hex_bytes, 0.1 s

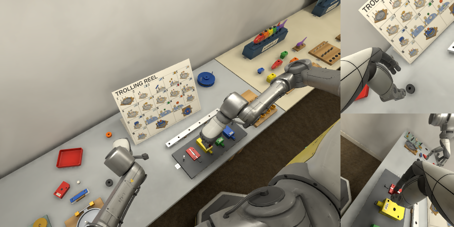R 171 846 430, 0 100 0, -82 0 -57, 0, tips 17 38 134, 18 61 135, 7 49 68, -11 47 60. L -187 841 377, 1 100 0, 31 0 -95, 49, tips 13 -18 134, 26 -83 136, 7 -83 135, -11 -44 71. Base. Camera 952, 0 81 58, 100 1 0

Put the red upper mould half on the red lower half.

8138C987E8027F780AFE98008008008008008008008008008008008006AD7FF8078007FF71F870800800800800800800800800800800800800800800800
